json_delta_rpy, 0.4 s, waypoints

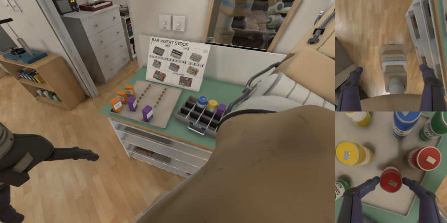R -106 -718 87, -10 -10 -99, -69 73 0, 48, tips 0 -33 146, 0 32 146. L 283 24 310, 0 0 -100, 0 -100 0, 126, tips 0 75 146, 0 -74 147. Base. Head -50 48. Camera 69 -64 609, 43 -51 -75, -77 -64 0

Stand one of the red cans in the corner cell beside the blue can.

{"right": {"position": {"x": 1.6, "y": -0.5, "z": 24.7}, "grip": 0.26, "thumb": {"thumb_x": 0.0, "thumb_y": 13.5, "thumb_z": -2.9}, "index": {"index_x": 0.0, "index_y": -19.2, "index_z": -4.0}}, "left": {"position": {"x": 0.0, "y": -0.2, "z": 0.0}}, "base": {"forward": -0.2, "left": -0.1, "turn_left": 0.0}}
